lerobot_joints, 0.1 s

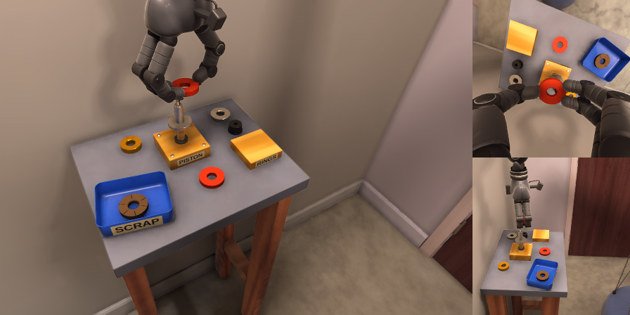R joints 121 16 -120 90 -69 30 71, 826 -29 153, -1 0 -100, 0 100 0, 36, tips 0 -30 159, 15 28 160, -15 29 160. Torso joints 599. Camera 428 281 476, 47 -54 -70, -72 -69 5
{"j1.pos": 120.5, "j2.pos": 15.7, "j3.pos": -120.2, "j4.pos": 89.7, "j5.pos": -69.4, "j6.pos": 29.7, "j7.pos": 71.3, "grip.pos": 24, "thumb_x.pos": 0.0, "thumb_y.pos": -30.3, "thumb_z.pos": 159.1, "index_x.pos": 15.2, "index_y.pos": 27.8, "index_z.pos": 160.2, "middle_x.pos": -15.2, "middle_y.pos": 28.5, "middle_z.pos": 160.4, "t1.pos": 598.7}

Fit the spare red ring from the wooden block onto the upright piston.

{"j1.pos": 120.0, "j2.pos": 14.4, "j3.pos": -120.1, "j4.pos": 87.7, "j5.pos": -69.5, "j6.pos": 29.8, "j7.pos": 70.7, "grip.pos": 14, "thumb_x.pos": 0.0, "thumb_y.pos": -19.3, "thumb_z.pos": 154.1, "index_x.pos": 15.2, "index_y.pos": 18.8, "index_z.pos": 157.2, "middle_x.pos": -15.2, "middle_y.pos": 19.5, "middle_z.pos": 157.4, "t1.pos": 598.7}
